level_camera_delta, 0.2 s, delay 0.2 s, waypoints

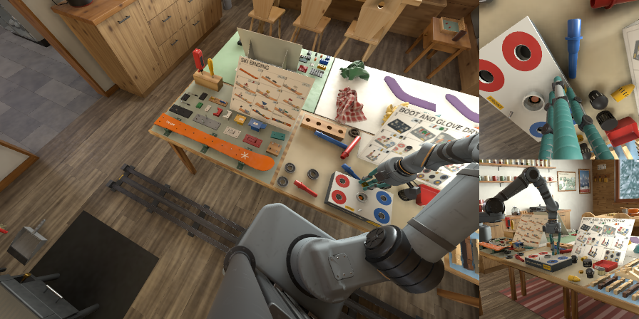R 602 759 235, 0 100 0, 23 0 97, 26. Base. Camera 827, 0 90 44, 100 0 0

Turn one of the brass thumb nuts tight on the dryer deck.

R501500499500522500489 B500500500
